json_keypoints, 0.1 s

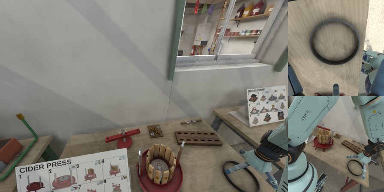R 223 -396 69, 0 0 -100, -80 60 0, 142, tips 0 -109 128, 96 55 129, -96 55 129. Base. Camera 65 193 693, 85 -16 -50, -18 -98 0
{"arm": {"points": [223.1, -395.1, 188.6, 287.4, -444.5, 68.6, 158.1, -346.7, 68.6], "thumb": [0.0, -108.7, 127.8], "index": [96.0, 55.0, 128.5], "middle": [-95.7, 55.2, 128.8]}, "base": [0.0, 0.0, 0.000]}

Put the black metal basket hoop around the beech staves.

{"arm": {"points": [224.4, -393.3, 181.6, 288.7, -442.7, 61.6, 159.5, -344.9, 61.6], "thumb": [0.0, -96.7, 136.8], "index": [84.0, 49.0, 136.5], "middle": [-83.7, 48.2, 136.8]}, "base": [-0.1, 0.2, 0.000]}
